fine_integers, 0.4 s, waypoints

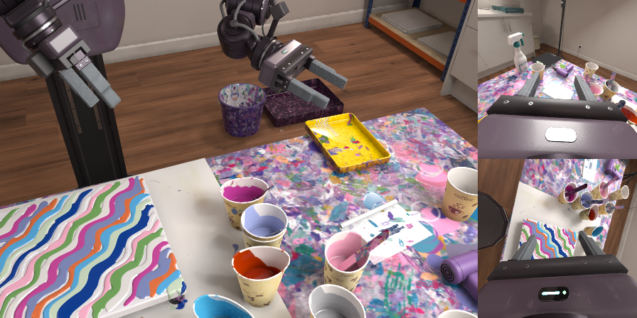R 461 43 280, 25 46 -85, 84 33 42, 86. L 532 433 252, 78 57 -25, 59 -81 0, 70. Camera 1119 35 669, -72 27 -64, 35 94 0
46124,4310,28015,-15996,-25329,-8407,8600,53178,43317,25204,-21140,-6946,-16358,7000

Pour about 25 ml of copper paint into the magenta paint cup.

46386,4229,24731,-18138,-22202,-9777,8600,55640,38902,24741,-21096,-7500,-15878,7000
